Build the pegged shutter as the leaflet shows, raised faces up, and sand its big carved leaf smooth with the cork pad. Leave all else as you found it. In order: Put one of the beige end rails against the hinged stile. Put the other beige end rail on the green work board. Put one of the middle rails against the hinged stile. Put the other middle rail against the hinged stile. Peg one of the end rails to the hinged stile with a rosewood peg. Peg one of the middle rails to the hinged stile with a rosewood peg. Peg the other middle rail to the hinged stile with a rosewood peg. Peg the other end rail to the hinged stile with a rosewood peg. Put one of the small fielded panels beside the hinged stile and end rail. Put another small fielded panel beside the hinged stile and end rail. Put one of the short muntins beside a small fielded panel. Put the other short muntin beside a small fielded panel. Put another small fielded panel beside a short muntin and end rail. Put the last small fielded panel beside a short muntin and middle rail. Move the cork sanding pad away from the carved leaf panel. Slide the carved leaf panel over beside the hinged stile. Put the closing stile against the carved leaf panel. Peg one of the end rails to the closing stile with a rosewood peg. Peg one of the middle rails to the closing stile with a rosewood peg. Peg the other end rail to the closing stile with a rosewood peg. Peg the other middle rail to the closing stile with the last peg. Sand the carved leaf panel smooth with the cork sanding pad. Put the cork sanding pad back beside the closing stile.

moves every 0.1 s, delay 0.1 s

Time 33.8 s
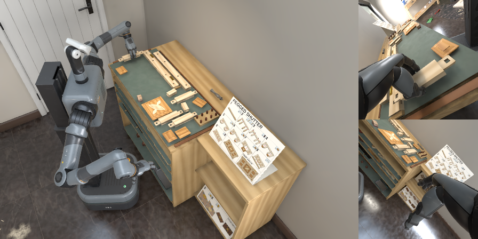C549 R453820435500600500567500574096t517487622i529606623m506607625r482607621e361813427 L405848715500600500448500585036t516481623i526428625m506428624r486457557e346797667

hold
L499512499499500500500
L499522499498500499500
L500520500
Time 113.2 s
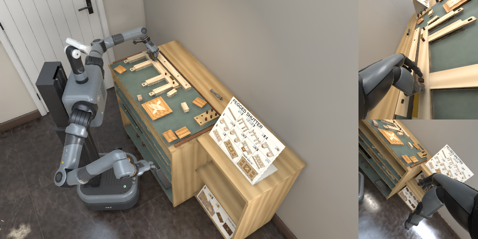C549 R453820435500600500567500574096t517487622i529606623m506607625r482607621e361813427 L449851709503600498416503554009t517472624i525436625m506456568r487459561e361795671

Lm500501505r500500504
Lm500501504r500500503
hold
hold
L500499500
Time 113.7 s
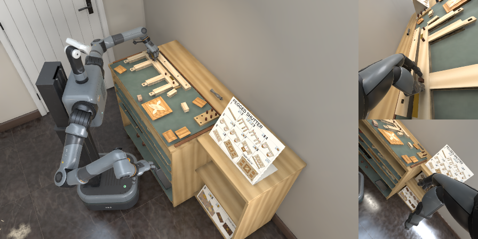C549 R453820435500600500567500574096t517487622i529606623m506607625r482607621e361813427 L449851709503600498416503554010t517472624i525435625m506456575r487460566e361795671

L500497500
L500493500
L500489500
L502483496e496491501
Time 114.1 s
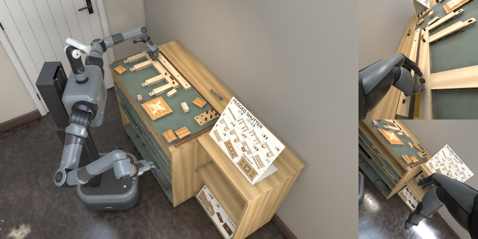C549 R453820435500600500567500574096t517487622i529606623m506607625r482607621e361813427 L449849709503600498416503554010t517472624i525435625m506456575r487460566e361795671

L506476489e496488502
L513479477e495490501
L522490463e497496500
L528498454500501500500e502497501
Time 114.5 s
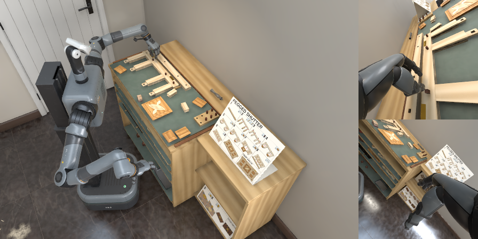C549 R453820435500600500567500574096t517487622i529606623m506607625r482607621e361813427 L453841702503600498416503554010t517472624i525435625m506456575r487460566e359791671

L529500452e504496501
L528500452500501500500e509495502
L528500452e511494502
L528500452e513494502
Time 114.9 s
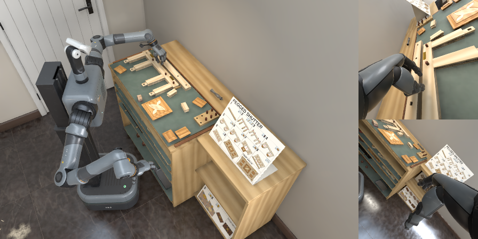C549 R453820435500600500567500574096t517487622i529606623m506607625r482607621e361813427 L466840681502600499417502555010t517472624i525435625m506456575r487460566e361789672

L528500452e517493502
L529500453500501500500e522492502
L529500453
L529500453
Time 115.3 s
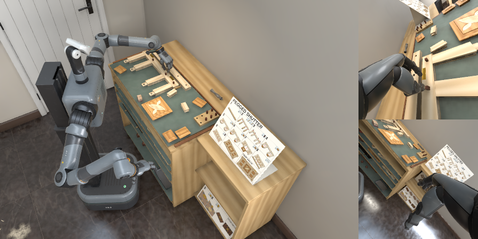C549 R453820435500600500567500574096t517487622i529606623m506607625r482607621e361813427 L478841661501600499417502556010t517472624i525435625m506456575r487460566e369785673

L529499452
L529500453500501499500
L529500452
L530500451
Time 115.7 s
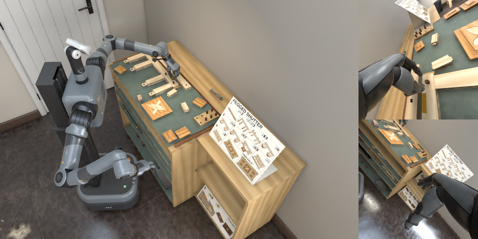C549 R453820435500600500567500574096t517487622i529606623m506607625r482607621e362813426 L491841641501600499418501557010t517472624i525435625m506456575r487460566e382789672

L530500451
L529500452500501500500
L529500452
L529500453
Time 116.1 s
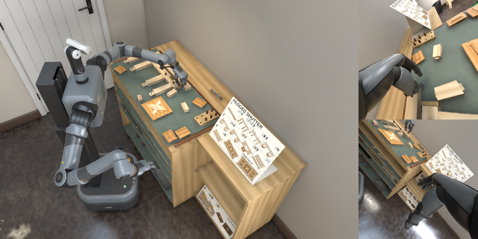C549 R453820435500600500567500574096t517487622i529606623m506607625r482607621e362813426 L504841620501600499419501558010t517472624i525435625m506456575r487460566e398798666

L529500452
L529500452501501499500
L529500452
L529500452
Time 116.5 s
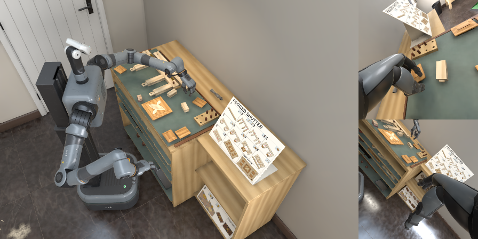C549 R453820435500600500567500574096t517487622i529606623m506607625r482607621e362813426 L517841599501600500419501559010t517472624i525435625m506456575r487460566e416804655

L528500453500500500500
L528500453
L529500453
L529500454500501499500
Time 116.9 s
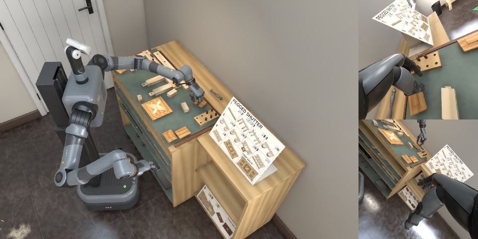C549 R453820435500600500567500574096t517487622i529606623m506607625r482607621e362813426 L529841578500600500419500559010t517472624i525435625m506456575r487460566e431805639

L529500453
L526500457
L522500464
L515500476500500500500
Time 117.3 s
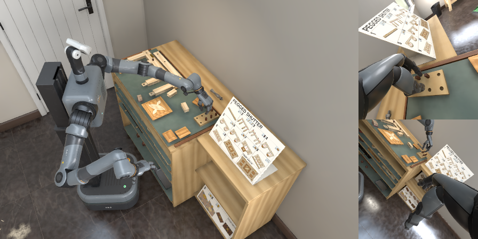C549 R453820435500600500567500574096t517487622i529606623m506607625r482607621e362813426 L541841559500600500420500560009t517472624i525435625m506456575r487460566e442801618

hold
L501501500500500499500
L500501502
hold
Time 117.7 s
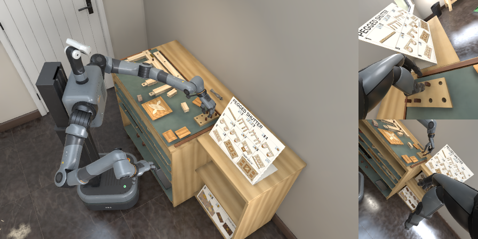C549 R453820435500600500567500574096t517487622i529606623m506607625r482607621e362813426 L543841555500600501420500560009t517472624i525435625m506456575r487460566e445798610

hold
hold
L500499500
hold
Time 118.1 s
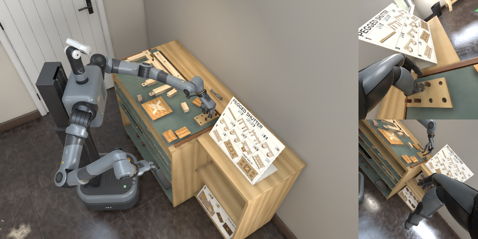C549 R453820435500600500567500574096t517487622i529606623m506607625r482607621e362813426 L544841555500600501420500560009t517472624i525435625m506456575r487460566e445798610

L500500500
hold
L500503500
L500509500499501500500
L500514501
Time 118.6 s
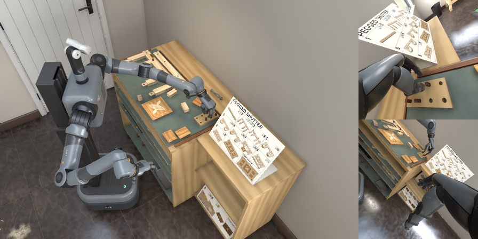C549 R453820435500600500567500574096t517487622i529606623m506607625r482607621e362813426 L544841555500600501420500560009t517472624i525435625m506456575r487460566e445798610

L500517501500501501500
L500516500
L500513499500500500500e498500499
L500508500e499500500
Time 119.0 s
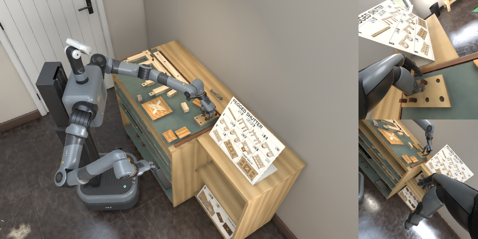C549 R453820435500600500567500574096t517487622i529606623m506607625r482607621e362813426 L544848555499600500421499561009t517472624i525435625m506456575r487460566e445800608

hold
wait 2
L500500501
hold
hold
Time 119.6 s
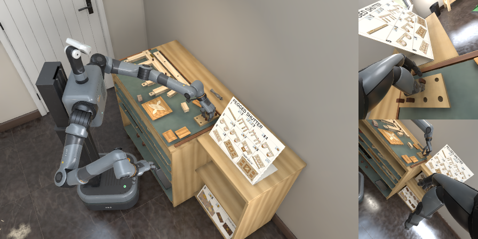C549 R453820435500600500567500574096t517487622i529606623m506607625r482607621e361813427 L544850555500600500421500561009t517472624i525435625m506456575r487460566e444800608

Lt500495500i499507500
hold
Lt500495500i499507499
Lt500495500i499507499
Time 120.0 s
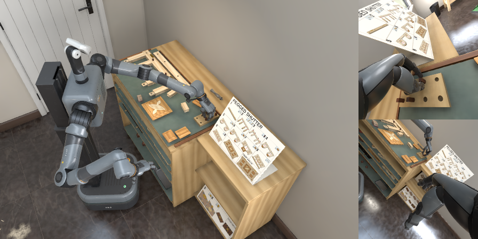C549 R453820435500600500567500574096t517487622i529606623m506607625r482607621e361813427 L544850555500600500421500561003t517468624i525441625m506456575r487460566e444800608

Lt500495500i499506500
Lt500498499i500502499
Lt501494498i499506497m500500498r500500499
Lt502489496i499511495m500500497r500500497
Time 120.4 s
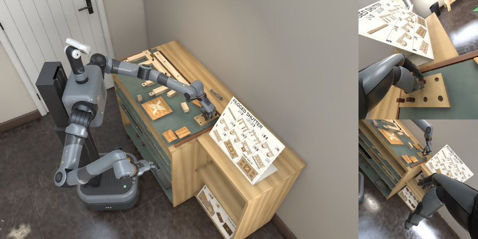C549 R453820435500600500567500574096t517487622i529606623m506607625r482607621e361813427 L544850555500600500421500561000t516466624i524444625m506456575r487460566e444800608

Lt502487496i499512495m500500497
Lt502487496i499513495m500500497r500500497
L499494499m500500497r500500497
L499486499t503488496m500500497r500500497
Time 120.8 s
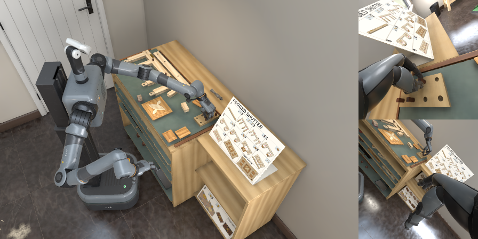C549 R453820435500600500567500574096t517487622i529606623m506607625r482607621e361813427 L544850555500600500421500561000t515464623i524445625m506456571r487460563e444800608

L499476502m500500497r500500497
L496470507
L489475518m500500497r500499497
L479488535
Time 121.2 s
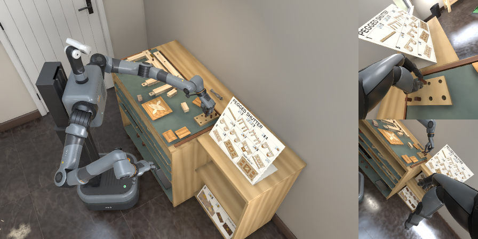C549 R453820435500600500567500574096t517487622i529606623m506607625r482607621e361813427 L542839557500600500421500561000t515464623i524445625m506456567r487460560e445798612

L473497546t504488496m500500497
L472500548m500499498r500499499
L471500548e473505547
L471501547
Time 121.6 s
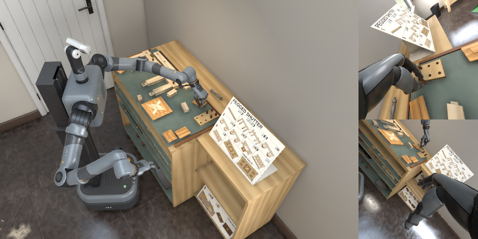C549 R453820435500600500567500574096t517487622i529606623m506607625r482607621e361813427 L531838576501600500421500561000t515464623i524445625m506456564r487458557e436802631

L472501546
L472501547
L471500548
L471500547
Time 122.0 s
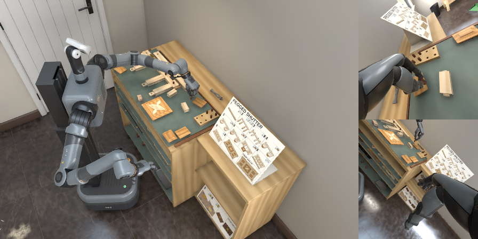C549 R453820435500600500567500574096t517487622i529606623m506607625r482607621e361813427 L519838596501600500421500561000t515464623i524445625m506455564r487458557e423803649

L472500547
L472500548
L472500548t505489497i499514494m500500499r500499499
L472500548
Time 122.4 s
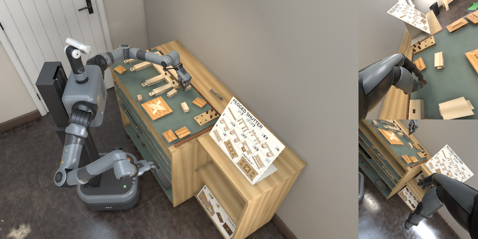C549 R453820435500600500567500574096t517487622i529606623m506607625r482607621e361813427 L506837616500600500421500561000t515464623i524445625m506455564r487458557e407800662

L471500548e462480520
L472500548e463477517
L472500547
L472500547
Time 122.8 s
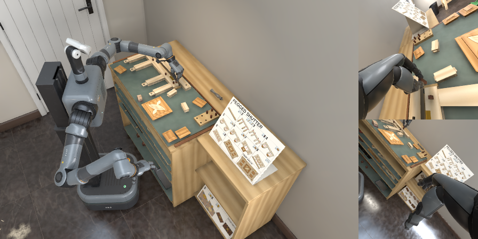C549 R453820435500600500567500574096t517487622i529606623m506607625r482607621e361813427 L494837636500600500421500561000t517465623i524445625m506455563r486457556e390792670

L473500547
L472500548
L472500548501500500500
L472500547
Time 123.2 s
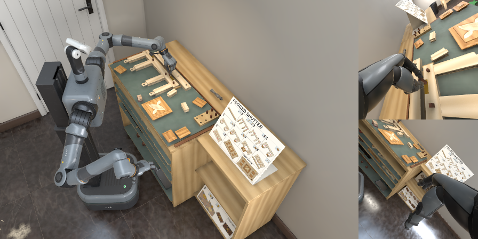C549 R453820435500600500567500574096t517487622i529606623m506607625r482607621e361813427 L481837656501600500421501561000t517465623i524445625m506455563r486457556e377784673

L472501547
L472501547
L471501549
L471500549
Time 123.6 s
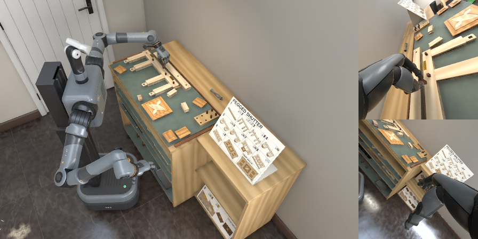C549 R453820435500600500567500574096t517487622i529606623m506607625r482607621e361813427 L469837676501600500421501561000t517465623i524445625m506455563r486457556e366784673

L471500549e492505499
L471501548e496501500
L472501548e499501500
L472501548e502501500
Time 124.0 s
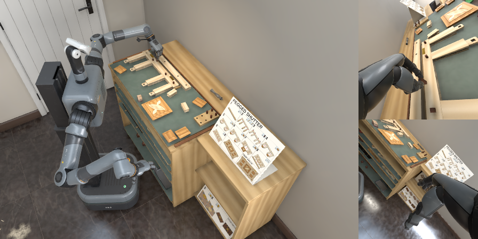C549 R453820435500600500567500574096t517487622i529606623m506607625r482607621e361813427 L456837697501600500421501561000t517465623i524445625m506455563r486457556e362786672

L472500548
L472501548
L472501547
L472500547
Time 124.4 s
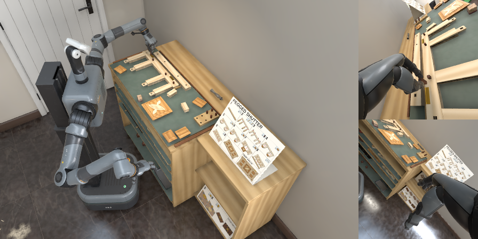C549 R453820435500600500567500574096t517487622i529606623m506607625r482607621e361813427 L444837717501600500421501561000t517465623i524445625m506455563r486457556e364787673

L476505540
L484513527
L492515514
L497509505
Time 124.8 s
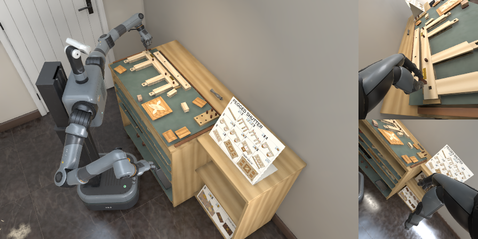C549 R453820435500600500567500574096t517487622i529606623m506607625r482607621e361813427 L435840732501600500421501561000t517465623i524445625m506455563r486457556e375787673

hold
L500500499501500501500
hold
hold
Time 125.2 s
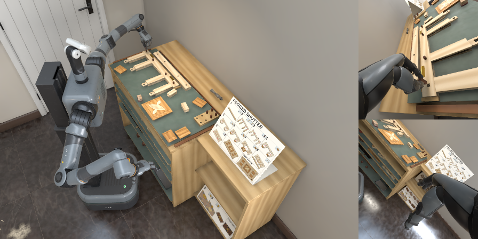C549 R453820435500600500567500574096t517487622i529606623m506607625r482607621e361813427 L435842732500600501421500561000t517465623i524445625m506455563r486457556e377788673

hold
L499500501
R500500500
hold
hold
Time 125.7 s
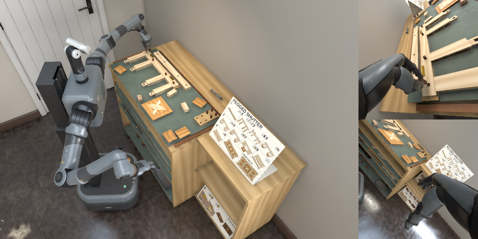C549 R453820435500600500567500574096t517487622i529606623m506607625r482607621e361813427 L435842732500600501421500561000t517465623i524445625m506455563r486457556e377788673

L499504501499498499500
L498508502498497498500
L499508502498498498500
L500505501499499499500
L500504500
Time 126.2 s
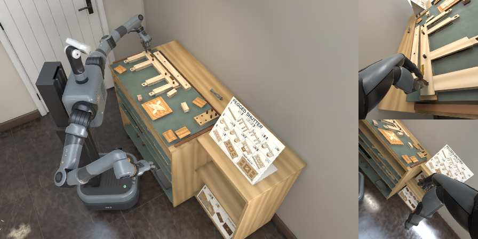C549 R453820435500600500567500574096t517487622i529606623m506607625r482607621e361813427 L434844733502600499419503559000t517465623i524445625m506455563r486457556e378789672

L501504500
L501505500
L500507500
L500508500
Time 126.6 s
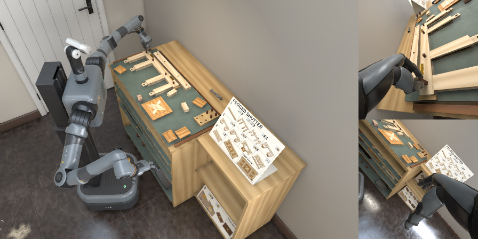C549 R453820435500600500567500574096t517487622i529606623m506607625r482607621e361813427 L435846733502600498419503558000t517465623i524445625m506455563r486457556e379790672

L500508500
L500508500
L500508499
L500506499
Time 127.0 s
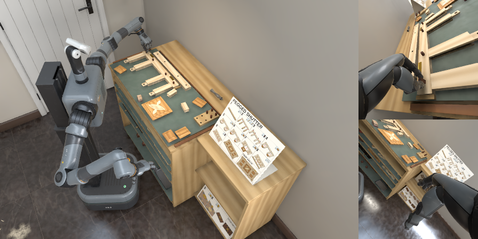C549 R453820435500600500567500574096t517487622i529606623m506607625r482607621e361813427 L435850733502600498419503558000t517465623i524445625m506455563r486457556e381791672

L500502500
hold
R500500500
hold
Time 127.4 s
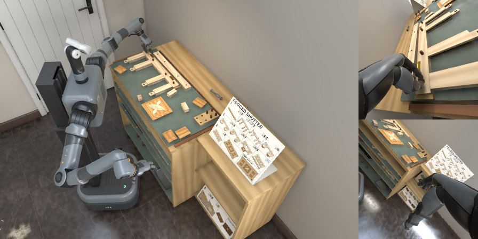C549 R453820435500600500567500574096t517487622i529606623m506607625r482607621e361813427 L435851733502600498419503558000t517465623i524445625m506455563r486457556e381792672

hold
Lt502494498i500507497
Lt500501500i500501500
Li500499500
Lt500501500i500498500
Lt500502500i500498500
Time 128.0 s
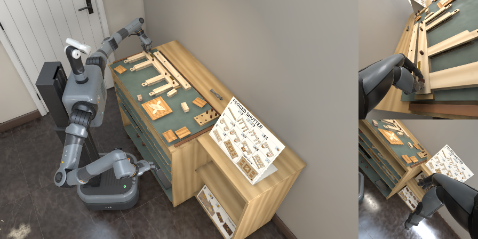C549 R453820435500600500567500574096t517487622i529606623m506607625r482607621e361813427 L435851733502600498419503558001t516467624i524444625m506455563r486457556e381792672

Lt500503500i500497500
Lt501507500i501493500m500501504r500501504
L499500500t501507500m500500506r500501505
Lm500499507r500500506
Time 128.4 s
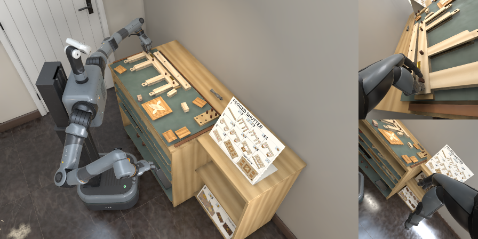C549 R453820435500600500567500574096t517487622i529606623m506607625r482607621e361813427 L435851733502600498419503558007t517471624i525439625m506456565r487458558e381792672

Li500498500m500500506r500501505
Lt500501500m500500505r500501505
Lt500499500m500501504
L500499500r500501502
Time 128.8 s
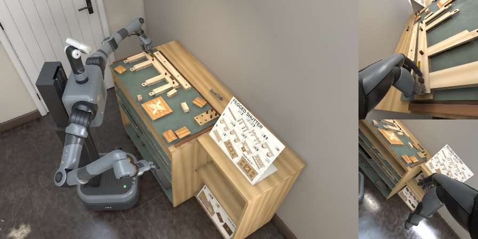C549 R453820435500600500567500574096t517487622i529606623m506607625r482607621e361813427 L435851733502600498419503558012t517474623i525436625m506456573r487459565e381792672

L500497500t499499500
L500493500t499499500
L499489500t500498500
L500485500
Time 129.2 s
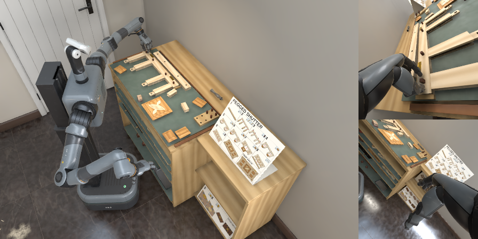C549 R453820435500600500567500574096t517487622i529606623m506607625r482607621e361813427 L434849733502600498419503558011t517473623i525436625m506456575r487460566e380791672

L501481499t500499500
L501480499
L500481500e495489501
L500486500
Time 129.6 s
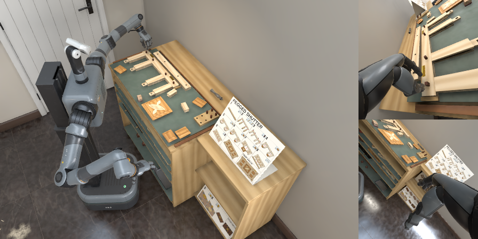C549 R453820435500600500567500574096t517487622i529606623m506607625r482607621e361813427 L435841733502600499419503558009t517472623i525436625m506456575r487460566e377789672

hold
L500499500
hold
hold
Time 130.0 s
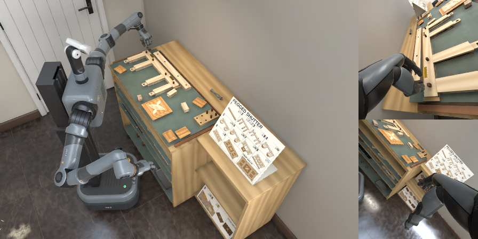C549 R453820435500600500567500574096t517487622i529606623m506607625r482607621e361813427 L435839733502600498419503558009t517472623i525436625m506456575r487460566e377786673

R500500500 L499499500 B496500499
B484500499
B468500498
B455500500
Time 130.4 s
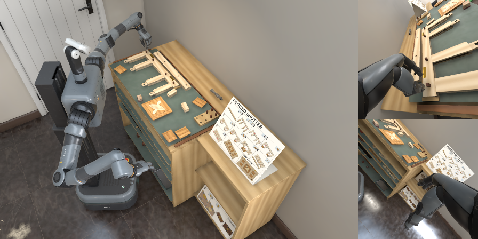C549 R449821434499600500568501573096t517487622i529606623m506607625r482607621e358813426 L433839732502600498419502559009t517472623i525436625m506456575r487460566e375786673

B449500501
B448500501
L501501500 B454500500
B466500499
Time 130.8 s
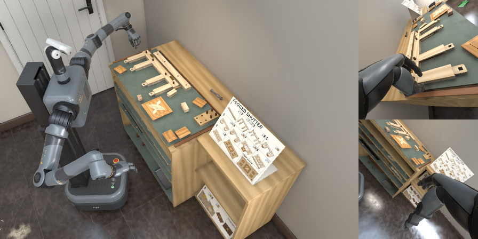C549 R425820434500600500568500573096t517487622i529606623m506607625r482607621e337813426 L410838731503600498420503559009t517472623i525436625m506456575r487460566e355786672

B483500499
hold
hold
hold
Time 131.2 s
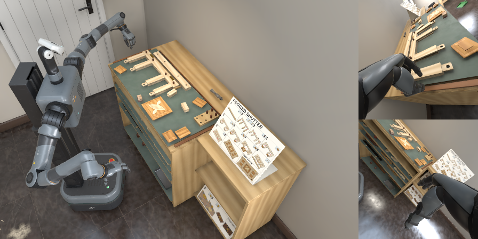C549 R419820434500600500568500573096t517487622i529606623m506607625r482607621e328813426 L403838731503600498419503559009t517472623i525436625m506456575r487460566e345786672

hold
hold
hold
hold
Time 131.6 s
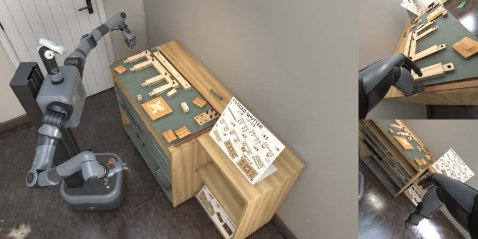C549 R419820433500600500568500573096t517487622i529606623m506607625r482607621e328813426 L404838731502600498420503559009t517472623i525436625m506456575r487460566e346786672

hold
hold
hold
Lt500502501i500496501
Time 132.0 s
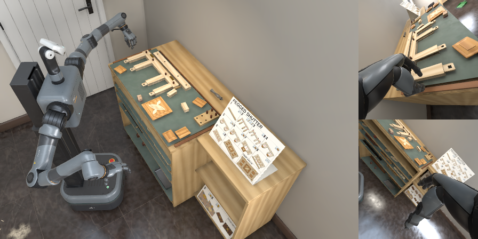C549 R419820433500600500568500573096t517487622i529606623m506607625r482607621e328813426 L405839731502600498420503560009t517472623i525436625m506456575r487460566e346786672

Lt500512502i502485503
Lt500527502i503472502
Lt500534499i503469499
Lt500529496i502475496
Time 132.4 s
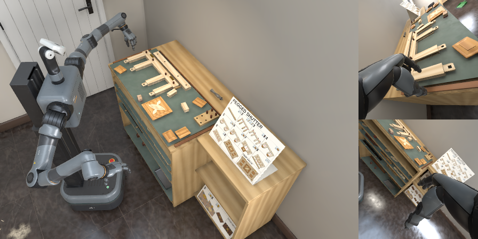C549 R419820433500600500568500573096t517487622i529606623m506607625r482607621e328813426 L405839731502600498420503560039t516491626i527413628m506456575r487460566e346786672

hold
hold
hold
L498501494500495500500t501500500i500501500
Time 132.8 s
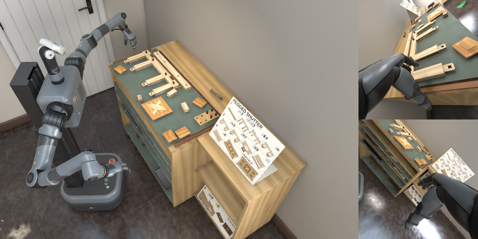C549 R419820433500600500568500573096t517487622i529606623m506607625r482607621e328813426 L405839731502600498420503560070t516513622i529396624m506456575r487460566e346786672

L497502487500490500500t500494502i499507501e456504500
L494501484500487500500t500489502i499511501e452506498
L493500482500485500500t500488501i499509499
L493502479499483500500t500488498
